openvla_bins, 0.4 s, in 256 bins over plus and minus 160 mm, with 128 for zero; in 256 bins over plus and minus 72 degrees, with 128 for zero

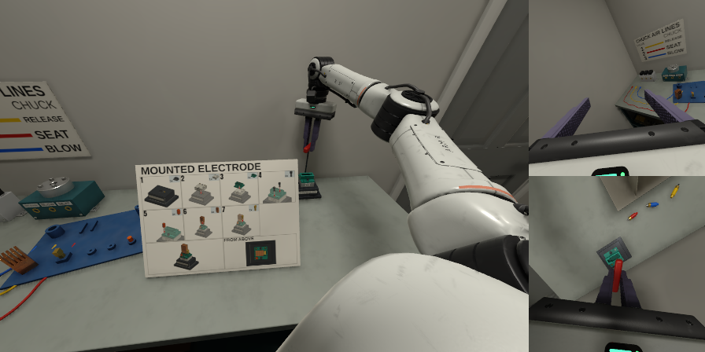R 173 -112 681, 0 83 56, -82 -32 47, 15. L -584 123 -124, -78 -9 61, 62 -11 78, 128. Base. Head -42 34. Camera 1373, 0 -83 -56

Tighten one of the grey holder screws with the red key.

128 129 128 128 73 91 0 128 128 128 128 128 128 255 128 128 128 128 128
